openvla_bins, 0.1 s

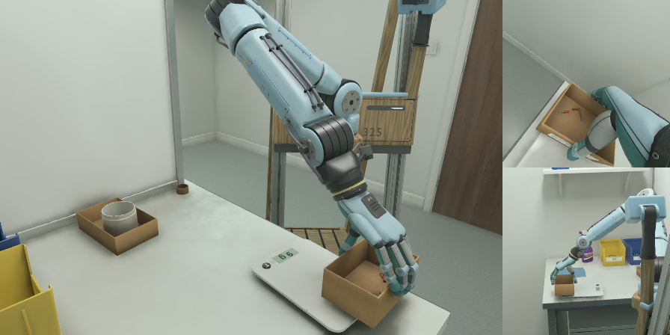R 215 174 621, -1 93 37, 71 27 -65, 96, tips 15 -13 122, 21 106 123, 4 103 125, -13 101 121, -28 100 105. Camera 467, 1 -93 -37

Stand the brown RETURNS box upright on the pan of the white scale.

119 125 132 128 129 128 234 128 131 129 128 125 129 128 126 128 128 128 128 128 128 128
